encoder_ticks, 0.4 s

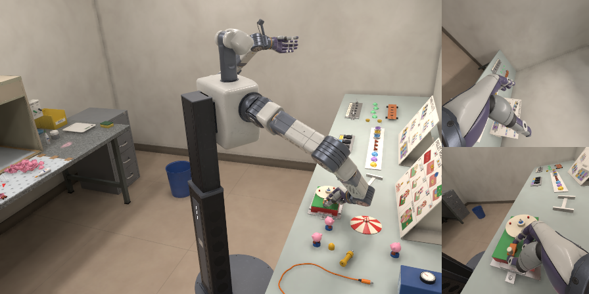R joints 36 79 -86 88 -21 52 111, 308 -343 58, -46 56 -69, 78 63 -1, 16, tips 14 25 124, 15 67 125, 6 44 66, -10 42 59, -22 41 53. L joints 87 49 -44 131 -140 96 -15, 540 184 661, 82 -57 3, -54 -76 36, 96, tips 15 12 123, 21 -106 124, 4 -106 125, -13 -107 122, -28 -104 102. Torso joints 793. Base. Camera -667 -1398 990, 38 82 -42, 89 -45 -8
2458,2951,1065,3051,1807,2645,3312,16,14,25,124,15,67,125,6,44,66,-10,42,59,-22,41,53,3035,2603,1552,3533,450,3145,1879,96,15,12,123,21,-106,124,4,-106,125,-13,-107,122,-28,-104,102,793,0,0,2048

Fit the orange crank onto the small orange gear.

2459,2948,1064,3049,1806,2645,3314,27,15,19,124,15,76,125,6,44,69,-10,40,62,-22,40,57,3035,2603,1552,3532,450,3144,1879,96,15,12,123,21,-106,124,4,-106,125,-13,-107,122,-28,-104,102,793,0,0,2048
